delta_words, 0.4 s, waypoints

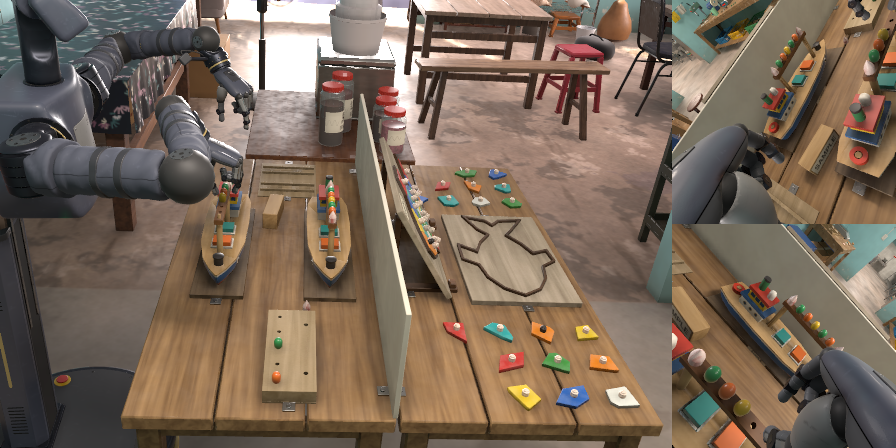R -212 708 1422, 2 100 -1, 96 -2 29, 15, tips 16 25 124, 15 68 125, 7 43 69, -10 40 62, -22 40 55. L -236 672 1762, 0 100 0, -84 0 55, 47, tips 15 -4 124, 15 -89 125, 7 -43 74, -10 -40 66, -21 -39 59. Camera 914, 3 48 88, 100 -6 0

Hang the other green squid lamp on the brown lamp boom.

R right 57 down 32 near 130 tipleft 1 open 1t499499500i500500500m500500503r500500504l500500504 L right 1 up 1 near 2 tipaway 0 close 1t500500500i500500500m500500500r500499499l500500500
